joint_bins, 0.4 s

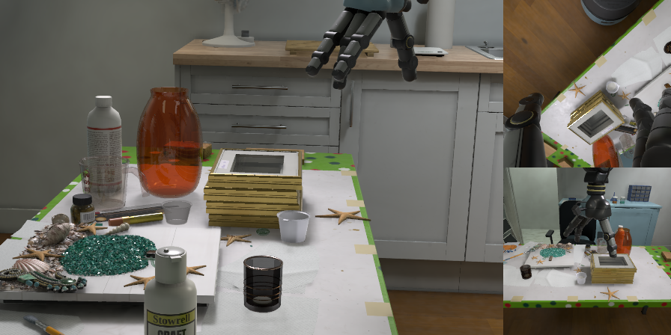R joints 24 30 10 97 -6 54 -101, 710 -199 294, 0 0 -100, 1 100 0, 152, tips 0 -92 176, 30 125 157, 0 90 178, -30 125 157. Torso joints 507. Camera -233 929 471, 72 -65 -23, -66 -75 2

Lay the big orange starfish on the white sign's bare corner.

121 135 117 123 134 125 168 214 128 138 128 128 128 128 128 117 127 128 128 128 128
